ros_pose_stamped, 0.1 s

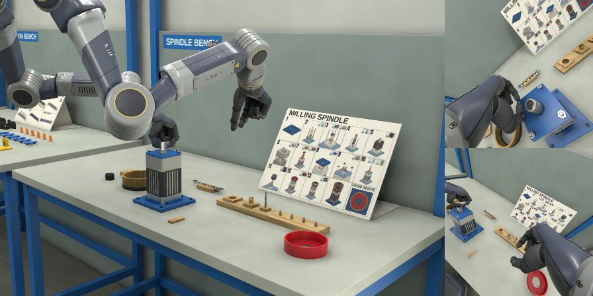R 465 -350 1152, -8 33 -94, 96 26 1, 12, tips 15 28 125, 15 66 125, 6 44 74, -10 40 66, -21 39 60. L 542 34 1010, 1 0 -100, -100 8 -1, 0, tips 18 -35 106, 19 -57 107, 7 -44 70, -10 -40 62, -22 -39 56. Base. Camera -478 -1222 1382, 70 68 -22, 70 -71 1
right_pose: {position: {x: 0.4645, y: -0.3499, z: 1.1524}, orientation: {x: -0.597, y: -0.783, z: -0.108, w: 0.136}}
right_gripper: {position: 0.0116}
right_thumb: {thumb_x: 0.0150, thumb_y: 0.0283, thumb_z: 0.1246}
right_index: {index_x: 0.0153, index_y: 0.0661, index_z: 0.1251}
right_middle: {middle_x: 0.0064, middle_y: 0.0439, middle_z: 0.0745}
right_ring: {ring_x: -0.0096, ring_y: 0.0399, ring_z: 0.0657}
right_little: {little_x: -0.0215, little_y: 0.0392, little_z: 0.0595}
left_pose: {position: {x: 0.5422, y: 0.0341, z: 1.0101}, orientation: {x: -0.678, y: 0.735, z: -0.003, w: 0.003}}
left_gripper: {position: 0.0002}
left_thumb: {thumb_x: 0.0180, thumb_y: -0.0351, thumb_z: 0.1056}
left_index: {index_x: 0.0186, index_y: -0.0568, index_z: 0.1073}
left_middle: {middle_x: 0.0066, middle_y: -0.0438, middle_z: 0.0699}
left_ring: {ring_x: -0.0097, ring_y: -0.0402, ring_z: 0.0623}
left_little: {little_x: -0.0216, little_y: -0.0392, little_z: 0.0561}
base: {forward: 0.0000, left: 0.0000, turn_left: 0.000}

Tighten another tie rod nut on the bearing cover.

right_pose: {position: {x: 0.4647, y: -0.3497, z: 1.1524}, orientation: {x: -0.598, y: -0.783, z: -0.107, w: 0.135}}
right_gripper: {position: 0.0111}
right_thumb: {thumb_x: 0.0150, thumb_y: 0.0285, thumb_z: 0.1247}
right_index: {index_x: 0.0152, index_y: 0.0658, index_z: 0.1250}
right_middle: {middle_x: 0.0064, middle_y: 0.0440, middle_z: 0.0747}
right_ring: {ring_x: -0.0096, ring_y: 0.0398, ring_z: 0.0657}
right_little: {little_x: -0.0209, little_y: 0.0391, little_z: 0.0592}
left_pose: {position: {x: 0.5419, y: 0.0338, z: 1.0085}, orientation: {x: -0.514, y: 0.858, z: 0.001, w: 0.004}}
left_gripper: {position: 0.0000}
left_thumb: {thumb_x: 0.0180, thumb_y: -0.0411, thumb_z: 0.1026}
left_index: {index_x: 0.0195, index_y: -0.0509, index_z: 0.1052}
left_middle: {middle_x: 0.0066, middle_y: -0.0438, middle_z: 0.0685}
left_ring: {ring_x: -0.0097, ring_y: -0.0412, ring_z: 0.0611}
left_little: {little_x: -0.0215, little_y: -0.0400, little_z: 0.0550}
base: {forward: 0.0000, left: -0.0001, turn_left: 0.000}
